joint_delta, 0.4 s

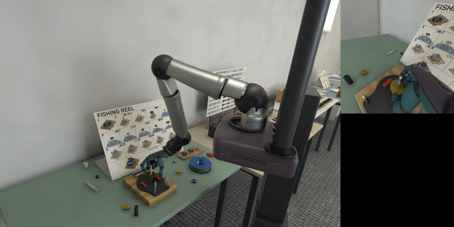R joints -6 77 -15 116 -37 -63 46, 434 56 73, -3 44 -90, 100 6 0, 23, tips 17 21 107, 17 72 107, 7 45 63, -10 43 56, -22 42 51. Torso joints 939. Base. Camera 17 857 732, 36 -86 -35, -91 -41 6

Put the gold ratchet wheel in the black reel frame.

R508565514447521494483485t499506498i501495498m500500500r500500499l500500500
